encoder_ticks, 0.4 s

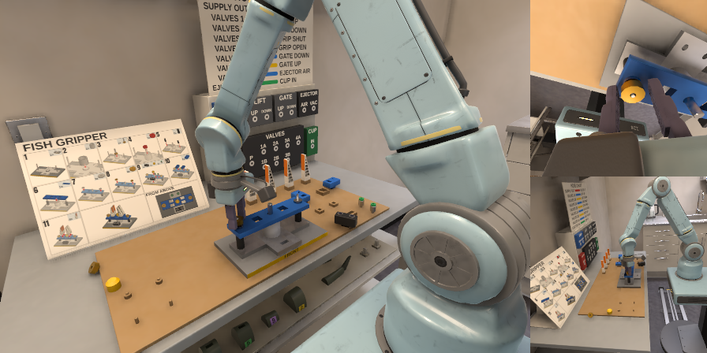R joints 0 25 20 127 -25 36 -10, 432 109 105, -1 0 -100, 55 -84 0, 33. Torso joints 515. Base. Camera -29 343 410, 76 -53 -37, -59 -80 -6
2047,2334,2273,3495,1759,2452,1936,33,515,0,0,2048

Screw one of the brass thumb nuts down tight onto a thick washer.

2190,2349,2430,3518,1627,2469,1421,33,515,0,0,2048
